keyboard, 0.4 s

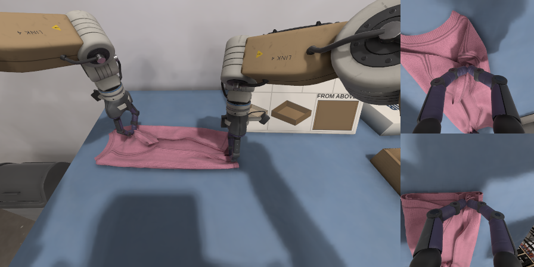R 97 421 323, 0 97 -22, 1 -22 -97, 0, tips 0 -9 144, 0 7 143. L -227 406 419, 3 100 9, 32 -10 94, 0, tips 0 8 144, 0 -6 143. Base. Head 0 45. Camera 1244, 0 71 70, 100 0 0

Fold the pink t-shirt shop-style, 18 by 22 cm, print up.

R> z11 thumb 0 -33 17 index 0 45 27 L> a1 f1 z9 thumb 0 33 18 index 0 -43 28
